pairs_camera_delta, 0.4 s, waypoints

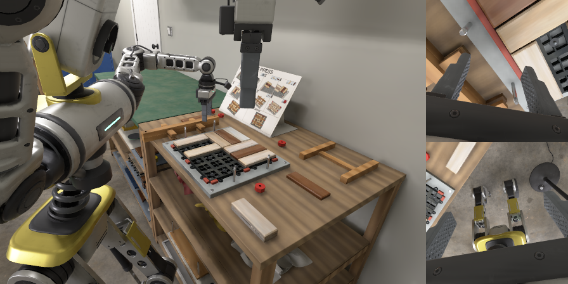R 53 -86 395, -2 89 46, -10 46 -88, 110. L -26 -114 1075, -2 89 46, -24 44 -86, 64. Base. Camera 1364, 2 -89 -46

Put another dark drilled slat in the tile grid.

R: position x=+0 y=+0 z=+0 | L: position x=-3 y=-18 z=+33 rotation rx=+1.0 ry=-29.5 rz=-15.5 | base forward=+0 left=+0 turn_left=+0.0
